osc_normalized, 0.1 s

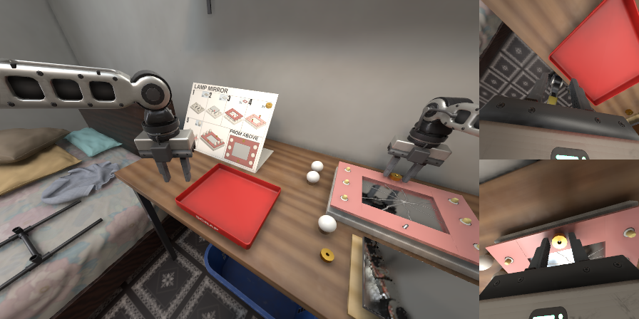R 562 -452 838, 0 1 -100, -49 -87 -1, 38. L 420 200 901, 0 0 -100, 13 -99 0, 42. Base. Head 6 36. Camera 127 9 1176, 81 8 -58, 10 -100 0

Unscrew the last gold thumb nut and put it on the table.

[0.000, 0.000, 0.000, 0.000, 0.007, -0.331, 0.31, 0.000, 0.000, 0.000, 0.000, 0.000, 0.000, 0.23, 0.000, 0.000, 0.000, 0.000, 0.000]
